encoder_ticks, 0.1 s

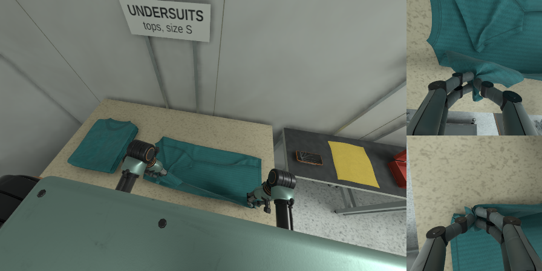R joints -17 0 109 8 -107 -89, 264 -205 61, -25 14 -96, 2 99 14, 0, tips 0 -8 142, 12 10 145, -12 9 145. L joints -21 12 127 12 -106 98, 287 271 132, -3 0 -100, 0 -100 0, 0, tips 0 7 142, 12 -9 145, -12 -9 145. Torso joints 870. Base. Head 12 57. Camera 119 14 818, 53 11 -84, 20 -98 0
1854,2048,3291,2144,836,1039,0,0,-8,142,12,10,145,-12,9,145,1805,2185,3488,2182,837,3158,0,0,7,142,12,-9,145,-12,-9,145,870,0,0,2048,2180,2700

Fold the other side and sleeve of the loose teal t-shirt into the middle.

1894,2048,3249,2145,809,1043,0,0,13,130,12,-8,136,-12,-8,136,1882,2159,3413,2162,808,3131,0,0,-13,131,12,9,136,-12,10,135,870,0,0,2048,2179,2700
